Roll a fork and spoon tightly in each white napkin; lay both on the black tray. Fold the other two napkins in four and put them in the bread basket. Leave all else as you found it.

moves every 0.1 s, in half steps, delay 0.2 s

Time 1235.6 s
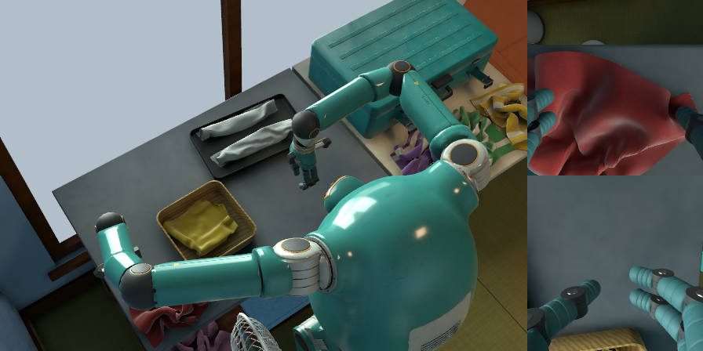C558 R537887492502600497552496415026t500478645i512521646m488521647e598829534 L428911417518593469451536580110t500565646i512438647m488438647e447815380

L490510525
L490510525t500506498
L492512521t500505498
L497510512
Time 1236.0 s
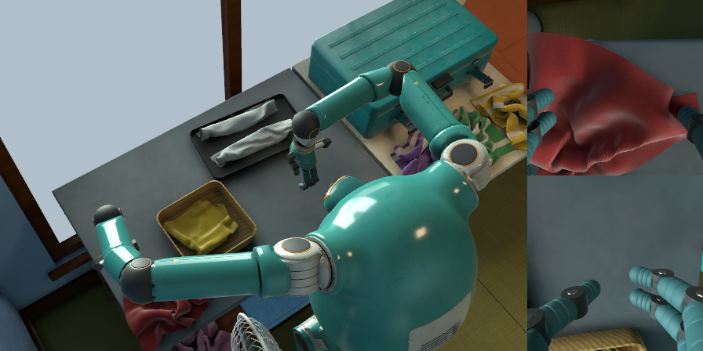C558 R537887492502600497552496415026t500478645i512521646m488521647e598829534 L426911422518593469451536580112t500567645i512438647m488438647e446817384

Lt500505499
Lt500504499
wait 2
L500494500498500498500t500503500
L502488500496500498500
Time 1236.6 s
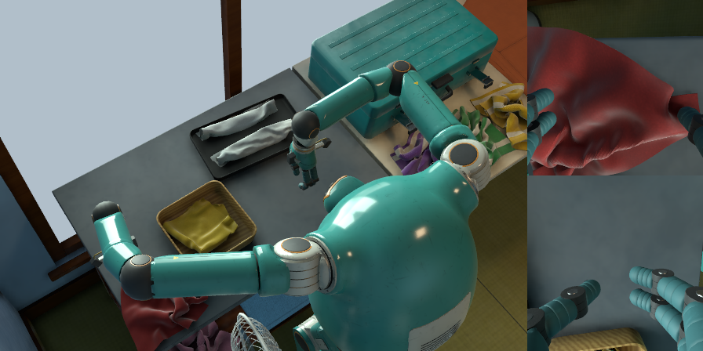C558 R537887492502600497552496415026t500478645i512521646m488521647e598829534 L425911424518593469451536580111t500566645i512438647m488438647e446818386

L502482502t500499501
L502480502t500496501
Lt500495501
L500496500
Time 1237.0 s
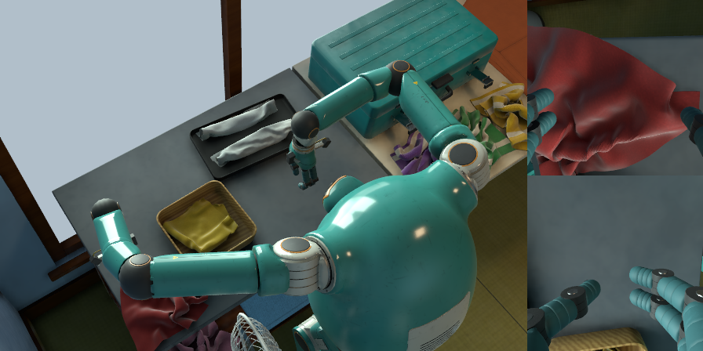C558 R537887492502600497552496415026t500478645i512521646m488521647e598829534 L425908424519593468452537579114t500568645i512438647m488438647e446817386

hold
hold
L498500500502504500500t500492500i500508500m500508500
L496502502506506502500t500489500i500511500m500511500
L494502502510508503500t500490500i500511500m500511500
